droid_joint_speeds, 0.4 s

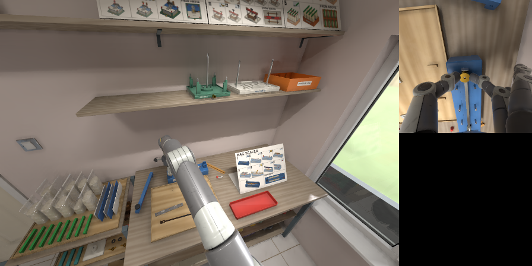R joints -15 64 -9 54 -11 73 -6, 778 136 87, 0 0 -100, 99 -13 0, 17, tips 0 -23 175, 30 111 168, 0 18 176, -30 106 170. Torso joints 796. Base. Camera 26 131 887, 81 -25 -53, -29 -96 0

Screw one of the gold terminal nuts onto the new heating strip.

[-0.10, 0.03, -0.22, -0.03, 0.20, 0.05, 0.99, 0.92, 0.000, -0.036, 0.012, 0.000, 0.010, -0.006, 0.000, 0.051, 0.022, 0.000, 0.011, -0.007, 0.000, 0.000, 0.000, 0.000]
